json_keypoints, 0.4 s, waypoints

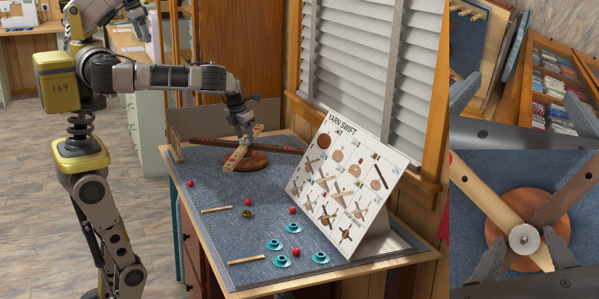R 554 -102 113, 29 7 -96, 23 -97 0, 52. L 324 340 437, 26 0 -97, 0 100 0, 110. Base. Camera -227 -1614 778, 38 84 -39, 90 -43 -2
{"right": {"points": [519.3, -110.3, 228.0, 545.1, -67.1, 113.3, 562.0, -137.0, 113.3]}, "left": {"points": [293.4, 339.9, 553.1, 324.3, 404.8, 437.1, 324.4, 274.8, 437.2]}, "base": [0.0, 0.0, 0.000]}

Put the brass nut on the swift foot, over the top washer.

{"right": {"points": [492.3, -262.4, 232.4, 507.9, -222.5, 114.7, 518.8, -293.6, 114.0]}, "left": {"points": [293.1, 339.7, 553.2, 324.0, 404.7, 437.2, 324.1, 274.7, 437.3]}, "base": [-0.1, 0.0, 0.000]}
